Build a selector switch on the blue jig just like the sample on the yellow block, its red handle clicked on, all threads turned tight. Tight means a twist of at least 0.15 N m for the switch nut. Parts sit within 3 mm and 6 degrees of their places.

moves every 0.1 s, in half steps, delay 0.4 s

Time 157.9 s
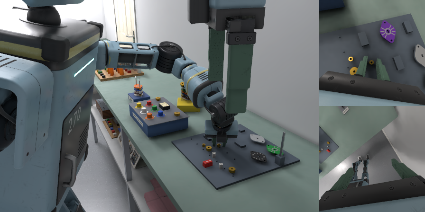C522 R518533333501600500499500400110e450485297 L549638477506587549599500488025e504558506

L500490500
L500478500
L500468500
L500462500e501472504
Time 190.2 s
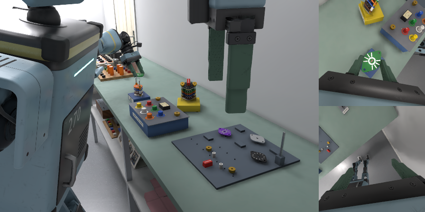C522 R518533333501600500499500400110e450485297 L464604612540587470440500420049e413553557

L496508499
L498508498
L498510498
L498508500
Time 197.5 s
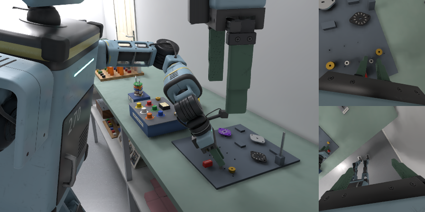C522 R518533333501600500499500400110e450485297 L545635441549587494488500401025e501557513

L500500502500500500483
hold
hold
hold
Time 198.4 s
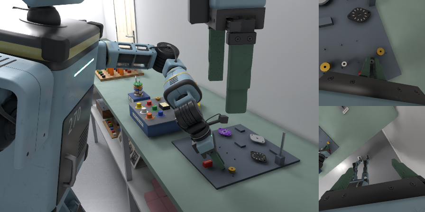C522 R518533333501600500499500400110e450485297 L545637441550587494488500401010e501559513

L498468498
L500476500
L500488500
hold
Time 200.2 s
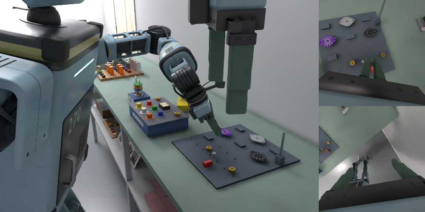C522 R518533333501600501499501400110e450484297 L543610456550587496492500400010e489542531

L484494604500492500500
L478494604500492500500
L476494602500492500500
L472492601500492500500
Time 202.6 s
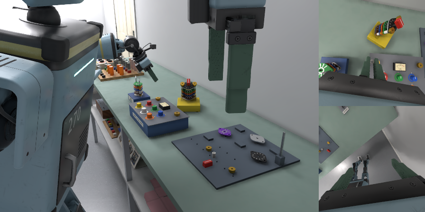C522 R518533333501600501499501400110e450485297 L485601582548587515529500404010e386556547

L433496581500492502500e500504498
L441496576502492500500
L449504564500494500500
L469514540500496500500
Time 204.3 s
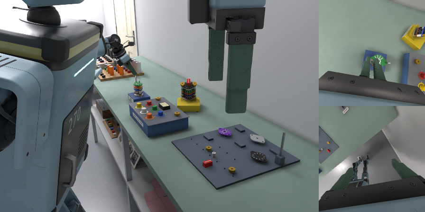C522 R518533333501600500499500400110e450485297 L458603618546587519540500408010e386558547

L500508500
hold
hold
hold
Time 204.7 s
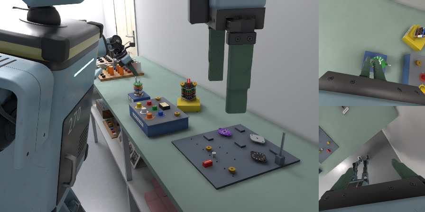C522 R518533333501600500499500400110e450485297 L459605618546587519540500408010e387558547

L500510500
L500520500e499512496
L500526500e502516498
L500528500
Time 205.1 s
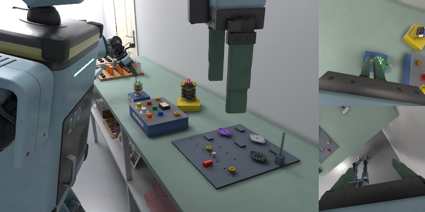C522 R518533333501600500499500400110e450485297 L459605618546587519540500408010e387558547

L500524500
L500518500500500500509
hold
hold
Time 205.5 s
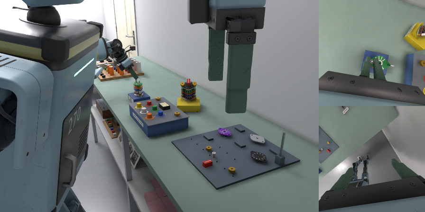C522 R518533333501600500499500400110e450485297 L459611618546587519540500408010e387561547

L500500500
hold
hold
L491488496
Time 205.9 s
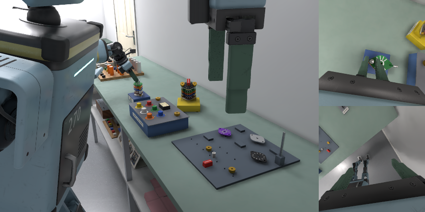C522 R518533333501600500499500400110e450485297 L459613618546587519540500408019e388561547

L482470491
L474448489
L477436484500500500505e475484488
L507448462500504500500e482490491
L540472440500510500500e486494492
L560492426500512500500e493496495
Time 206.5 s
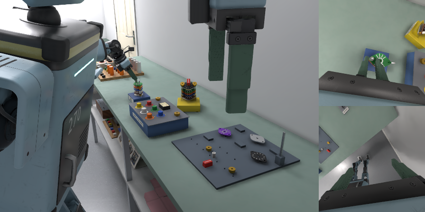C522 R518533333501600500499500400110e450485297 L456607617546587520540500408019e384559545

L565502419500512500500e498498498
L562508418500514500500e502500502
L562506418500514500500e507500505
L564508417500514500500e514498510
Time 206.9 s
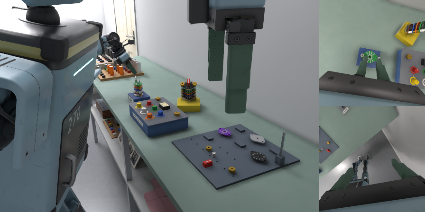C522 R518533333501600500499500400110e450484297 L462599605547586517534500406024e381557543

L564508417498514500500e519496513
L565506419498512500500e523496516
L565508419500512500500e530496519
L564506417500514498500e534494520
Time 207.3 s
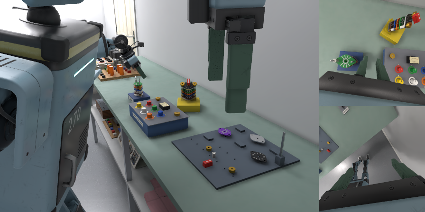C522 R518533333501600500499500400110e450485297 L476601586548587513525501403024e382557544

L564506417500514500500e541494523
L565506419500514500500e549494526
L564508417500514500500e556492526
L562508418500512500500e560488526
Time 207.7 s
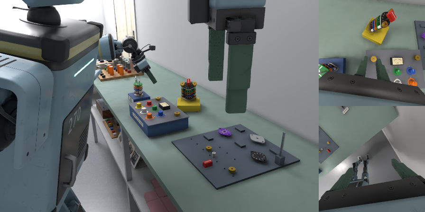C522 R518533333501600500499500400110e450485297 L491602568549587507515500401024e388556548

L560508418498512500500e569488524
L560508416498514500500
L560504414500514498500
L553508411500514500500
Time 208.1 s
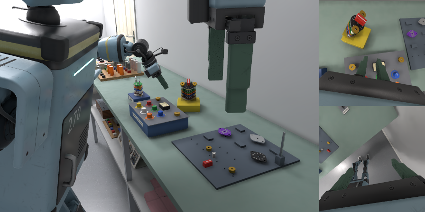C522 R518532333501600500499500400110e450484297 L505604550550587503505501400024e401554554

L551506411500512500500
L548506408500512500500
L546508406500514500500
L542508405500514500500
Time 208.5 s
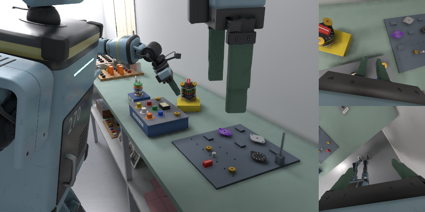C522 R518533333501600500499500400110e450484297 L517606530550587497494500400024e418550558

L537506404500512500500
L535506402500512498500e594482481
L531506401500514498500
L529504401500514500500
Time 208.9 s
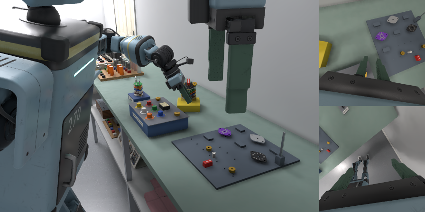C522 R518533333501600500499500400110e450484297 L527607509549587492484500401024e439546558

L526508400500512502500
L526508400500512500500e593492453
L525512402500512500500e588494447
L524528410500512498500e579506445
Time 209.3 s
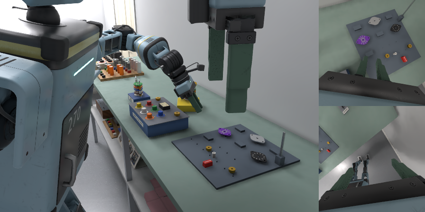C522 R518533333501600500499500400110e450484297 L534609487548587488475500403024e460543552

L522548421498510498500e568520447
L515566447498506500500e549532458
L507570472e530536472
L502558489500502500500
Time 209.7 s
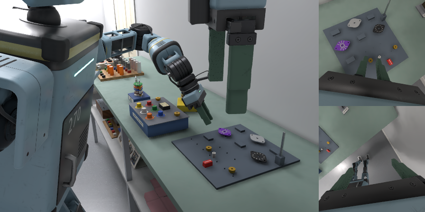C522 R518533333501600500499500400110e450484297 L540612466547587484466501406024e480543540

L500538498
L498520502
L500506500
hold
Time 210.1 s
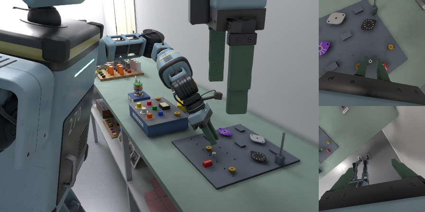C522 R518533333501600500499500400110e450485297 L542626457546587482463500407024e488550533

L500500500
L500502502
L500510502
L500520500
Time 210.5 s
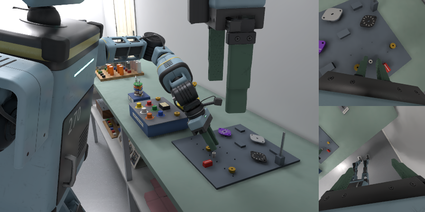C522 R518533333501600500499500400110e450485297 L542629457546587481463500407024e488551532

L500528498
L502530500
L500528500
L500520500
L500512500
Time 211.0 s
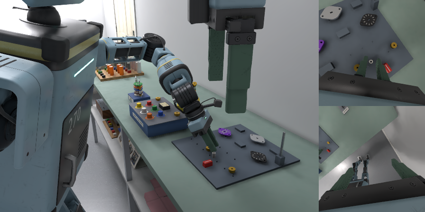C522 R518533333501600500499500400110e450485297 L542632458546587482463500407024e488554532

hold
hold
L500500500500500500483
hold
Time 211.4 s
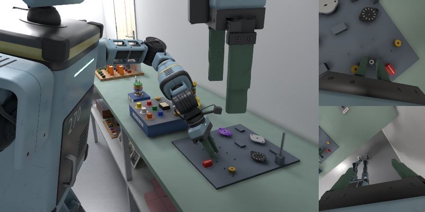C522 R518533333501600500499500400110e450485297 L542638458546587481463500407024e488557531

hold
hold
L500498500
L500488500e500488500
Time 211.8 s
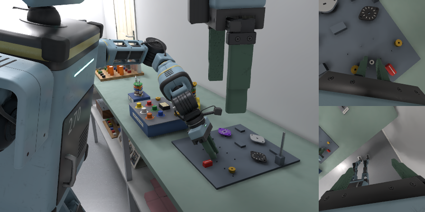C522 R518533333501600500499500400110e450485297 L542638458546587481463500407013e488557531

L500478500e499482504
L498468500e497478507
L498464502e497480507
L502464502e497480507
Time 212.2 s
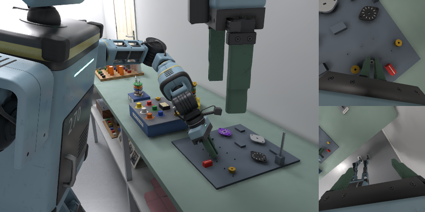C522 R518533333501600500499501400110e450484297 L542637458546587481463500407011e488556531

L500476500e498486502
L500488498
hold
hold
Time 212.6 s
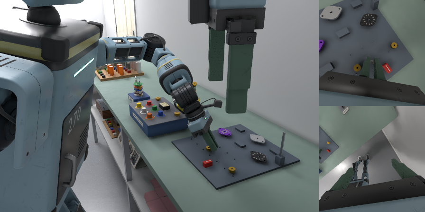C522 R518533333501600500499500400110e450485297 L542629458546587481463500407011e488551532

hold
L500482502
L499462504
L496440513500498500500
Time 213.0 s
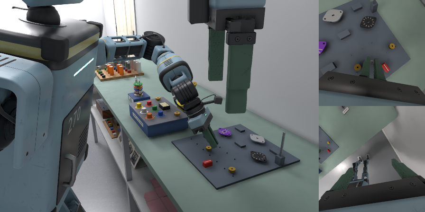C522 R518533333501600500499501400110e450484297 L542628457546587482463500407011e488550532

L491430530500496500500
L484438560500492500500e449466544
L479454585500488500500e430476553
L475474598500488500500e417492556
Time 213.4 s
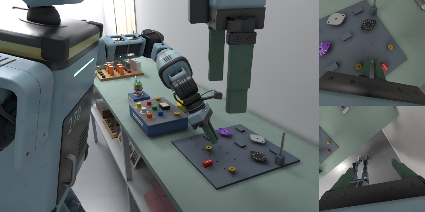C522 R518533333501600500499500400110e450484297 L542620459547587482463500407011e485547535

L474486602500486500500e408502553
L474492602500486500500e410508543
L474494602500486502500
L470494603500486502500
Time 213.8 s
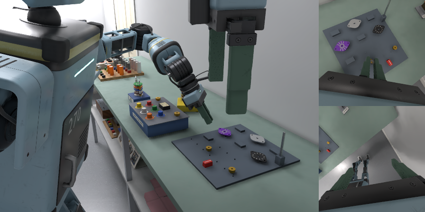C522 R518533333501600501499501400110e450485297 L537609476548586485471500404011e471542546

L468490601500486500500
L463492600500486500500
L459494599502486500500
L455494598500484500500
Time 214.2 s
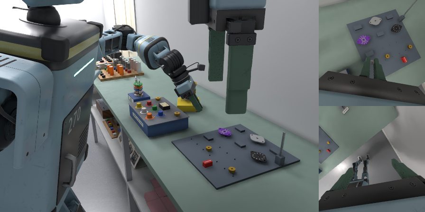C522 R518533333501600501499501400110e450485297 L532608499549587490481500402011e450544555

L452492594500484500500
L448492593500486500500e407524492
L443492592500486500500e410526486
L441492588500484500500e413524481
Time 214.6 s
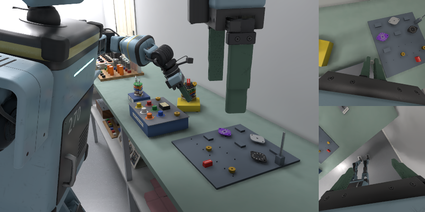C522 R518533333501600501499501400110e450485297 L523606521550587496492500400011e428548559

L438492586502484500500e421516478
L436494585500486502500e429514476
L436490585500486500500e432510474
L434494585500486500500e438508473
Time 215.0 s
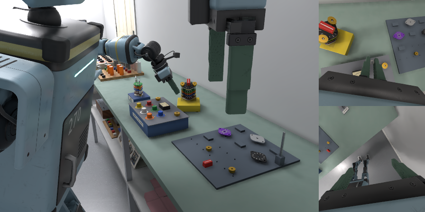C522 R518532333501600501499501400110e450485297 L510604541550586502504500400011e408553556

L434492585500486500500e448512473
L436490585500484500500e457510475
L436494585500484502500e466506480
L436492585502486500500e470504481
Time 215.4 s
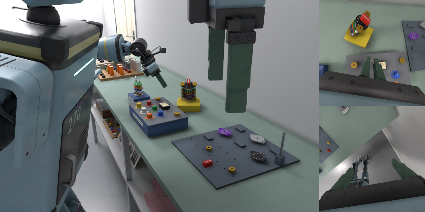C522 R518533333500600501499501400110e450485297 L496602561550587507515500401011e392556550

L436492585502486500500e472500483
L434494585500484500500e481502487
L436492585500484500500e488502492
L441496578500486500500e493502495
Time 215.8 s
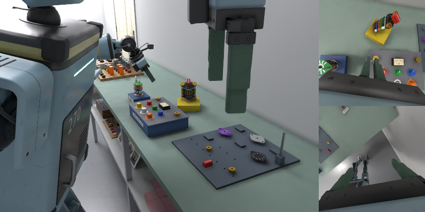C522 R518532333501600501499501400110e450484297 L482600580549586513526500403011e384558545

L449504566500488500500e498500498
L469516542e500506498
L487524519502498502500
L497518505
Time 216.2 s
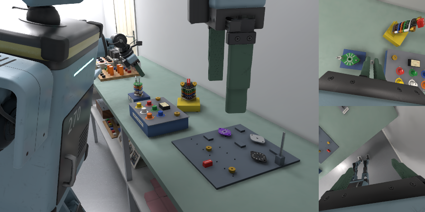C522 R518533333501600501499501400110e450484297 L468599598547587518536499407011e380558543

L500506500
hold
hold
hold
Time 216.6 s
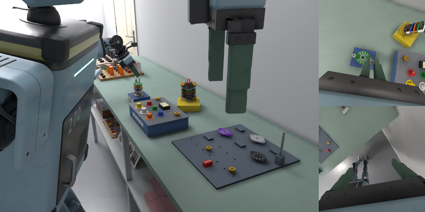C522 R518533333501600500499500400110e450485297 L463603604546587520539500408011e380559543

L504502501
L509502503
L509502504
L509502504
L507504503
L504508501
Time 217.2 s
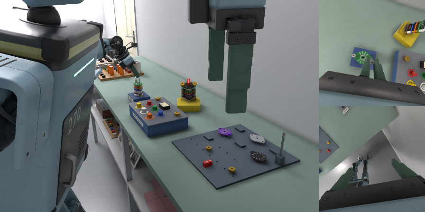C522 R518533333501600500499500400110e450485297 L464603604546587520539500408011e381559543

L502510500
L502510500
hold
hold
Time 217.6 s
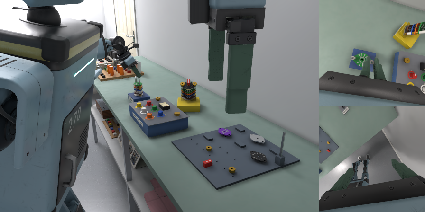C522 R518533333501600500499500400110e450485297 L466604605546587520539500408011e382559544

hold
L500510500
L500520500
L500526500e502516498
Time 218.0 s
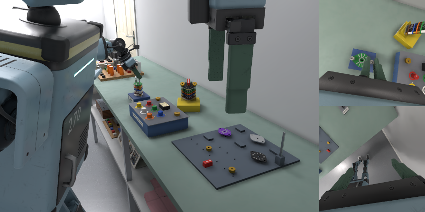C522 R518533333501600500499500400110e450485297 L466605605546587520539500408011e382559544

L500528500e502516498
L500528502
L500518500500498500510
L500510500500498500509
